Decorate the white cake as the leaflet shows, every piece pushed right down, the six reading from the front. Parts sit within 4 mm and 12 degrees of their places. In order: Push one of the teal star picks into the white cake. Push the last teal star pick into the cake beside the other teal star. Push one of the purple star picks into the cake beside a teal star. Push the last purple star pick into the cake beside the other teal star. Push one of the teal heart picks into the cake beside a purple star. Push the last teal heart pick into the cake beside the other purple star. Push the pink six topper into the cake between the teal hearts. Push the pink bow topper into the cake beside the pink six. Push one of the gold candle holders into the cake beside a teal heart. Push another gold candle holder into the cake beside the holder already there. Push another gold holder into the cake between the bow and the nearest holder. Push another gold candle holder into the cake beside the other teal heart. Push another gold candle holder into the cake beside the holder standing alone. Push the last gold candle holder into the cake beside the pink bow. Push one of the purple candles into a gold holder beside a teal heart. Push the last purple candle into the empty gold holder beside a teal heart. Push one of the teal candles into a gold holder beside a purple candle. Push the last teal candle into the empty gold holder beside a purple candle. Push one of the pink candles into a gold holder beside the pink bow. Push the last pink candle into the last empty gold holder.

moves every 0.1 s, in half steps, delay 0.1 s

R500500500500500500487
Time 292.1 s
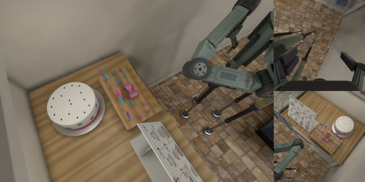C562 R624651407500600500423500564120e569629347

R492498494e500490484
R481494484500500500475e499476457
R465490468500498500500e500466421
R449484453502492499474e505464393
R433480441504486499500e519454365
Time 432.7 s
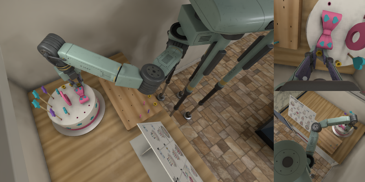C562 R428650341500600500425500433017e513614323

hold
hold
R500490500
R501474502
R511460501
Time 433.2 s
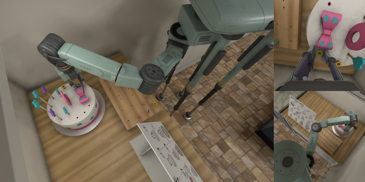C562 R428650341500600500425500433028e513613324

R525454502
R550460501
R578480505500498500500
R600502505500494500500
R609520505501490498500
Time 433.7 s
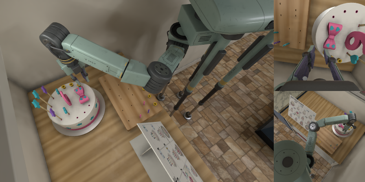C562 R438640341499600500426499433028e521609321

R611530506501486498503
R611534506501484498503
R611534506501482498504
R609532507501480498500e608506484
R609532507501480498500e617488498
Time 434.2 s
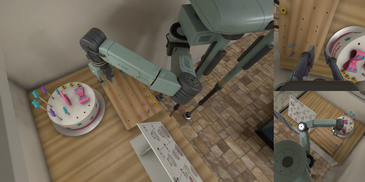C562 R466647343499600499435499424031e547612312

R609532507501482498500e617492505
R611534506504482499500
R609534505504484499503
R599530505501486498503
R582524506501490498500
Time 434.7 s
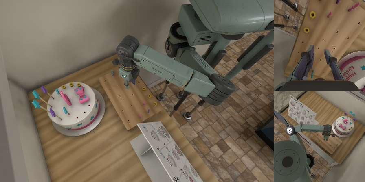C562 R495656344499600500448499415034e578614312

R563522504e569514519
R546522502e558494524
R532518502e541484522
R519514501e524492514
R511510501
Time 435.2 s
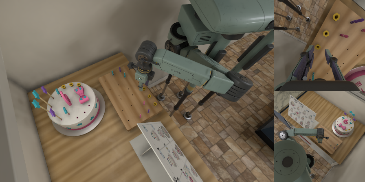C562 R510661345500600500452500412035e595615318

R506506500
R502504499
R502504499
hold
hold
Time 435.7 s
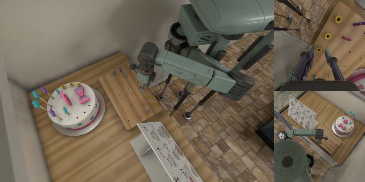C562 R512663345500600500452500412035e597616318

hold
R500514500
R500526500
R500526500
R500518500
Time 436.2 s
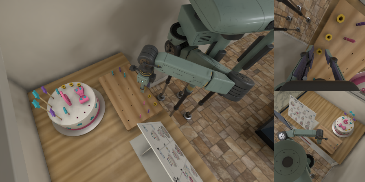C562 R512666345500600500452500413035e597617318

R500512500
R500508500
hold
hold
R500500500500500500475
hold
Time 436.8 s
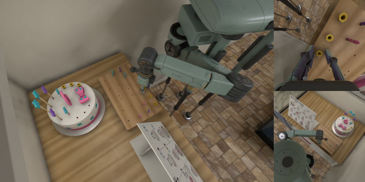C562 R512669345500600500452500412035e598619318

hold
hold
hold
hold
hold
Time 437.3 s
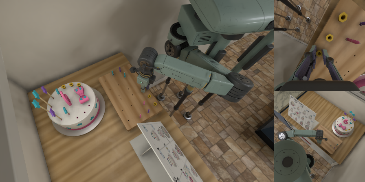C562 R512669345500600500452500412018e598619318

hold
hold
hold
R500486500
R500472500
R501458502
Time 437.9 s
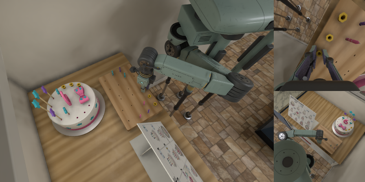C562 R512668345500600500452500412018e598618318

R498450501
R491444496
R480446489
R459456476
R436468461
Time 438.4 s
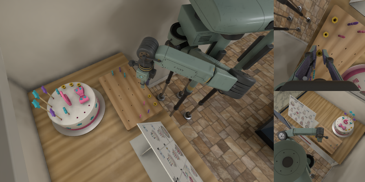C562 R510655344500600500451500413018e595612319

R419478451
R411480445
R409480443
R406480442
R407480444497498503500
